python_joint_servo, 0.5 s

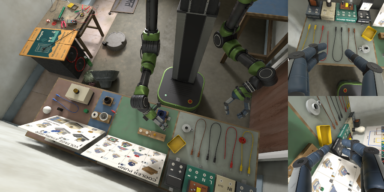R joints -7 21 73 18 -88 -57, 639 -10 954, 32 79 -53, 28 45 85, 26, tips 0 -22 145, 12 21 146, -12 21 147. L joints 37 -12 121 58 -98 50, 476 331 1029, 71 0 -70, 0 -100 0, 40, tips 0 29 145, 12 -28 146, -12 -28 146. Torso joints 744. Base. Camera 840 57 1912, -34 -23 -91, -32 94 -12
right.servo_j([-0.130, 0.359, 1.278, 0.310, -1.532, -0.993])
right.gripper.move(0.026)
right.move_thumb(0.000, -0.022, 0.145)
right.move_index(0.012, 0.021, 0.146)
right.move_middle(-0.012, 0.021, 0.147)
left.servo_j([0.653, -0.204, 2.108, 1.013, -1.709, 0.873])
left.gripper.move(0.040)
left.move_thumb(0.000, 0.029, 0.145)
left.move_index(0.012, -0.028, 0.146)
left.move_middle(-0.012, -0.028, 0.146)
torso.move(0.744)
base.move(0.000, 0.000, 0.000)

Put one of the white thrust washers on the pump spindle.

right.servo_j([-0.046, 0.387, 1.151, 0.527, -1.537, -0.406])
right.move_middle(-0.012, 0.021, 0.146)
